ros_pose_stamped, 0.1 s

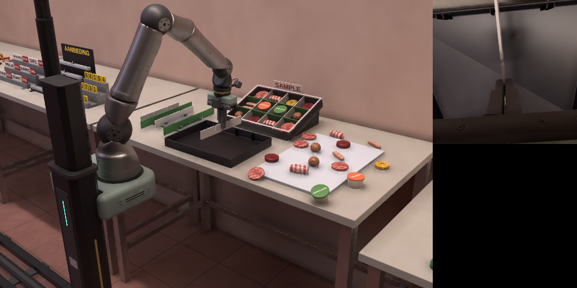R 471 -85 87, -3 1 -100, 5 -100 -1, 2. Base. Camera -832 -1302 762, 66 64 -39, 68 -73 -3
pose: {position: {x: 0.4710, y: -0.0849, z: 0.0865}, orientation: {x: -1.000, y: -0.026, z: 0.017, w: 0.004}}
gripper: {position: 0.0022}
base: {forward: 0.0000, left: 0.0000, turn_left: 0.000}

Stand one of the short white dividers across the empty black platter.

pose: {position: {x: 0.4597, y: -0.1377, z: 0.0797}, orientation: {x: -0.999, y: -0.026, z: 0.022, w: 0.000}}
gripper: {position: 0.0004}
